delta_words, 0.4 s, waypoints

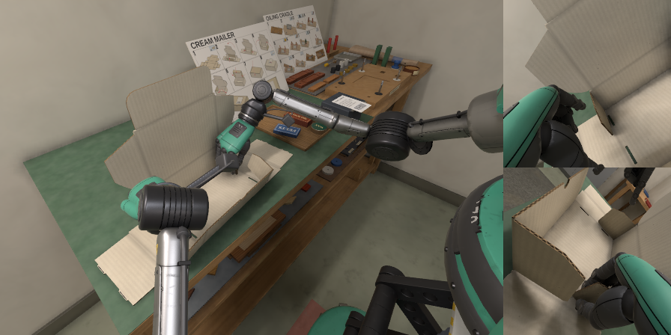R -55 459 531, -14 99 3, -64 -6 -77, 0, tips 17 41 123, 20 55 125, 4 52 126, -12 52 121, -26 50 109. L -166 382 307, -6 97 24, 72 20 -66, 66, tips 15 10 124, 15 -99 126, 6 -43 74, -10 -40 68, -21 -39 60. Base. Camera 477, -1 65 76, 100 1 0

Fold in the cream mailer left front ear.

R left 2 down 23 away 2 tipright 1t499508498i500493498m500497499r500500500l498500501 L right 21 down 6 near 68 tipnear 1 cw 26 tipleft 5 close 9t500492501i500502500m500499500r500500497l501500500 B500500500
